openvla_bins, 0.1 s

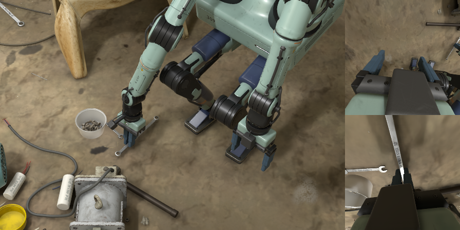R -157 97 2099, -11 74 66, 80 46 -39, 10. L 219 113 1615, -5 66 75, -74 -52 41, 94. Camera 1671, 5 -66 -75

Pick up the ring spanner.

127 121 112 126 132 129 0 128 128 128 128 128 128 255
